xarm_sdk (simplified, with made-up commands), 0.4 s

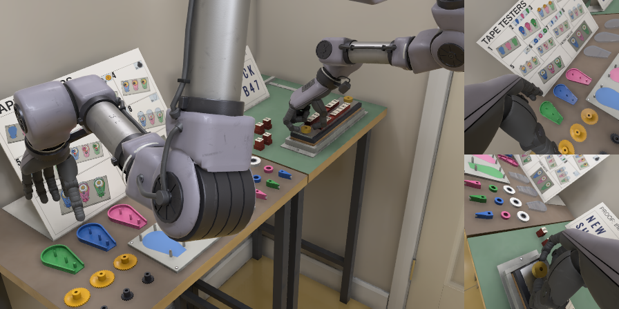R 340 -340 46, -5 -7 -100, 77 63 -8, 18, tips 16 23 108, 23 69 110, 5 43 74, -11 40 66, -27 38 59. L 338 333 167, -19 1 -98, -96 21 19, 96, tips 15 12 123, 26 -105 124, 5 -106 125, -16 -106 122, -40 -102 103. Base. Camera -403 660 708, 61 -60 -51, -71 -71 -2
right.set_servo_cartesian([339.5, -340.0, 45.6, -175.2, 1.6, 129.6])
right.set_gripper_position(162)
right.move_thumb(15.8, 22.9, 108.4)
right.move_index(22.9, 69.1, 109.9)
right.move_middle(5.0, 43.4, 74.1)
right.move_ring(-11.3, 40.1, 65.6)
right.move_little(-27.0, 37.6, 59.4)
left.set_servo_cartesian([338.4, 333.3, 167.0, 169.1, -1.8, -102.1])
left.set_gripper_position(850)
left.move_thumb(15.0, 12.0, 123.1)
left.move_index(25.9, -105.4, 124.4)
left.move_middle(5.0, -106.2, 125.3)
left.move_ring(-16.1, -106.4, 121.7)
left.move_little(-39.7, -102.0, 103.2)
base.move(0.0, 0.0, 0.0)

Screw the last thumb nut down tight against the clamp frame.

right.set_servo_cartesian([340.4, -336.2, 45.8, -173.7, 1.6, 181.3])
right.set_gripper_position(166)
right.move_thumb(15.7, 22.4, 108.4)
right.move_index(23.0, 69.0, 110.0)
right.move_middle(5.0, 43.1, 73.8)
right.move_ring(-11.4, 40.1, 65.7)
right.move_little(-27.2, 37.3, 58.7)
left.set_servo_cartesian([338.3, 334.0, 167.1, 169.1, -1.8, -102.1])
base.move(0.0, -0.1, 0.0)
